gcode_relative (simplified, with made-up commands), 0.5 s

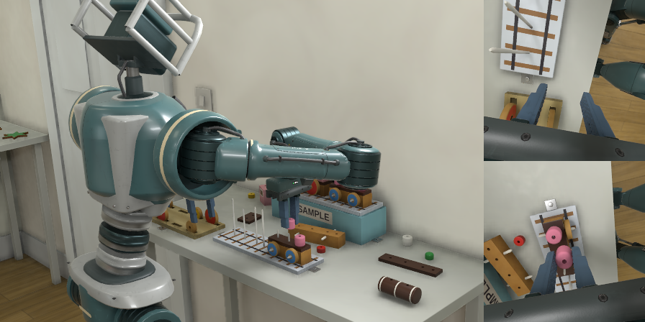R 371 -95 118, 0 0 -100, -100 -10 0, 23. L 286 177 81, 0 -15 -99, -100 -5 1, 49. Base. Camera -650 -1330 762, 56 78 -29, 80 -60 -6

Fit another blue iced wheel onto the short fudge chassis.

T1 G91 G1 X5.8 Y50.3 Z-8.5 A0.0 B0.0 C0.0 S22.7
T2 G91 G1 X-9.1 Y115.2 Z3.7 A-3.2 B-0.3 C-42.8 S49.5
